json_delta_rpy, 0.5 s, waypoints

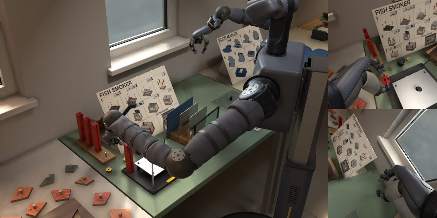R 439 -380 333, 1 0 -100, 98 17 0, 22, tips 15 28 125, 24 65 125, 6 66 126, -10 40 66, -22 39 60. L 564 248 163, -32 -29 -90, -88 43 18, 38, tips 15 -19 124, 23 -71 125, 7 -72 125, -10 -40 66, -21 -39 59. Base. Camera -14 1307 1062, 31 -79 -53, -94 -35 -1

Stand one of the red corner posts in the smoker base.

{"right": {"position": {"x": 1.1, "y": -0.4, "z": -0.6}, "thumb": {"thumb_x": 0.2, "thumb_y": 0.0, "thumb_z": 0.0}, "index": {"index_x": 0.0, "index_y": 0.8, "index_z": 0.2}, "middle": {"middle_x": 0.0, "middle_y": -0.2, "middle_z": -0.1}, "ring": {"ring_x": 0.0, "ring_y": 0.0, "ring_z": 0.1}, "little": {"little_x": 0.5, "little_y": 0.1, "little_z": -0.8}}, "left": {"position": {"x": 1.6, "y": -1.4, "z": 28.6}, "grip": 0.35, "thumb": {"thumb_x": 0.7, "thumb_y": -3.1, "thumb_z": 0.1}, "index": {"index_x": 0.0, "index_y": -0.2, "index_z": 0.0}, "middle": {"middle_x": 0.0, "middle_y": -0.1, "middle_z": 0.0}, "ring": {"ring_x": 0.0, "ring_y": -0.2, "ring_z": 0.1}, "little": {"little_x": 0.7, "little_y": -0.1, "little_z": 0.2}}, "base": {"forward": 0.1, "left": 0.0, "turn_left": 0.0}}
